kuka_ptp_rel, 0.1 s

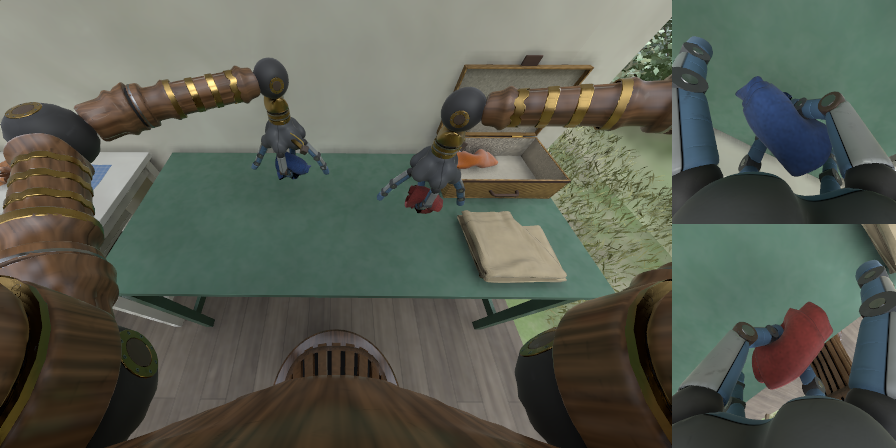R joints 60 106 -99 125 98 -74 -112, 556 -257 1016, 0 0 -100, -100 8 0, 12, tips 0 -14 179, 122 0 174, -3 17 180, -121 0 175. L joints 40 91 -91 102 91 -89 56, 689 157 1017, 0 0 -100, -100 9 0, 21, tips 0 20 177, 121 0 174, 1 -21 176, -126 0 173. Torso joints 319. Base. Head 0 56. Camera 108 -1 1551, 55 0 -83, 1 -100 0

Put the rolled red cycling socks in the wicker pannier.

R: GRIP(0.1)
L: GRIP(18.4)
SET_base({forward 0.0, left -2.8, turn_left -0.01})
